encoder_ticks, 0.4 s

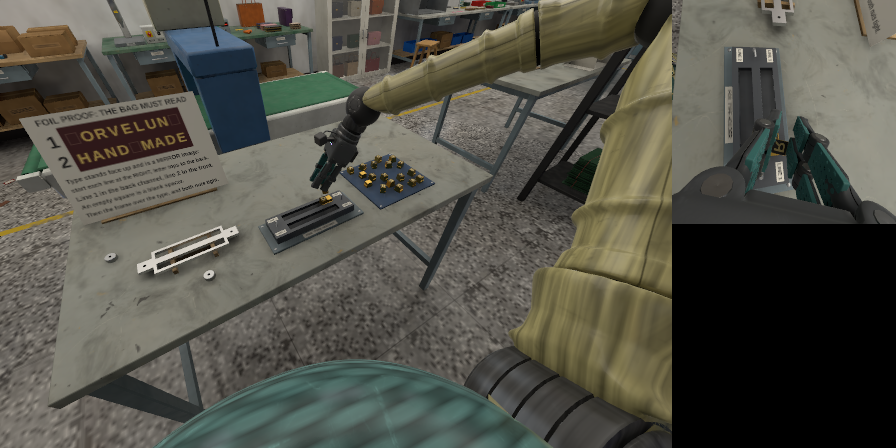R joints 141 44 29 112 -34 -41 -58, 703 -201 104, 9 48 -87, 99 -15 1, 19. Torso joints 512. Base. Camera 126 -31 541, 65 -25 -72, -36 -93 0
3655,2547,2373,3318,1662,1580,1385,19,512,0,0,2048

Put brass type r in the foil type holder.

3577,2548,2459,3287,1674,1473,1213,0,512,0,0,2048
